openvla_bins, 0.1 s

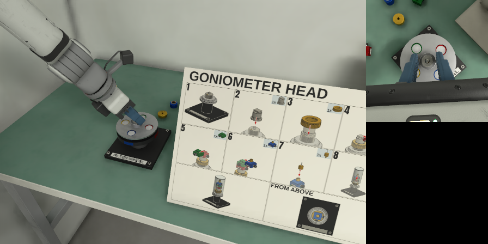R -121 -15 688, 44 46 77, 59 50 -63, 31. Base. Camera 527, 0 -77 -63

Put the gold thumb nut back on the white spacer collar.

128 123 125 128 127 129 71 128 128 128
